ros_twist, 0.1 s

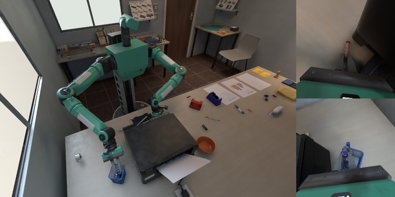R 766 -536 122, 66 -16 -73, -29 -95 -5, 15. L 603 -56 15, 38 16 -91, 39 -92 0, 13. Base. Camera 1121 -571 927, -60 44 -67, 61 79 -2

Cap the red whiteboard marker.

right_twist: {linear: {x: 0.004, y: -0.004, z: 0.000}, angular: {x: 0.00, y: 0.00, z: 0.00}}
right_gripper: {position: 0.013}
left_twist: {linear: {x: 0.000, y: 0.000, z: 0.000}, angular: {x: 0.00, y: 0.00, z: 0.00}}
left_gripper: {position: 0.010}
cmd_vel: {linear: {x: 0.000, y: 0.000}, angular: {z: 0.00}}
